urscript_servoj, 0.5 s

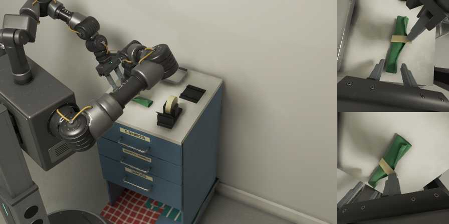R joints 105 5 -115 98 -51 9 33, 503 12 50, 4 23 -97, -46 -86 -22, 0. L joints 102 33 -115 112 -43 2 92, 516 112 54, 11 -44 -89, -97 -24 0, 45. Torso joints 727. Base. Camera -454 -1250 1441, 50 53 -69, 71 -70 -2
servoj([1.8353, 0.0915, -2.0139, 1.7191, -0.8846, 0.1485, 0.5679]) # right
rq_move(255) # right
servoj([1.7765, 0.5705, -2.0004, 1.9464, -0.7436, 0.0298, 1.6120]) # left
rq_move(150) # left
set_torso([0.727])
set_base([0.000, 0.000, 0.0000])

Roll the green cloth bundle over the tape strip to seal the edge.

servoj([1.8987, -0.1529, -2.1932, 1.4565, -0.9208, 0.3930, -0.1950]) # right
servoj([1.9419, 0.6466, -2.0536, 1.9878, -0.9132, 0.1587, 1.6278]) # left
rq_move(149) # left
set_base([0.000, 0.000, 0.0003])
